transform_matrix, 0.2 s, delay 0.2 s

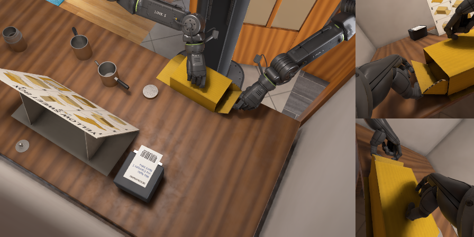R 372 32 850, 10 5 -99, 88 46 11, 21, tips 13 15 90, 14 60 91, 5 36 63, -8 34 56, -17 33 50. L 385 181 814, 3 -44 -90, -98 18 -12, 16, tips 13 -19 91, 14 -60 92, 6 -36 62, -9 -34 55, -18 -33 50. Base. Camera 934 124 1758, -40 -11 -91, -33 94 3
right matrix: -0.467 0.878 0.102 0.372 0.884 0.464 0.053 0.032 -0.001 0.115 -0.993 0.850; gripper: 0.021; thumb: 0.013 0.015 0.090; index: 0.014 0.060 0.091; middle: 0.005 0.036 0.063; ring: -0.008 0.034 0.056; little: -0.017 0.033 0.050
left matrix: -0.218 -0.976 0.028 0.385 -0.880 0.184 -0.438 0.181 0.422 -0.120 -0.899 0.814; gripper: 0.016; thumb: 0.013 -0.019 0.091; index: 0.014 -0.060 0.092; middle: 0.006 -0.036 0.062; ring: -0.009 -0.034 0.055; little: -0.018 -0.033 0.050
base: 0.000 0.000 0.000

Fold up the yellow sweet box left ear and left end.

right matrix: -0.465 0.879 0.108 0.371 0.885 0.462 0.056 0.031 0.000 0.122 -0.993 0.844; gripper: 0.025; thumb: 0.016 0.010 0.090; middle: 0.004 0.036 0.062
left matrix: -0.219 -0.975 0.028 0.377 -0.879 0.185 -0.440 0.146 0.424 -0.121 -0.897 0.827; gripper: 0.017; thumb: 0.014 -0.018 0.090; middle: 0.006 -0.037 0.062; ring: -0.009 -0.033 0.054; little: -0.017 -0.033 0.050
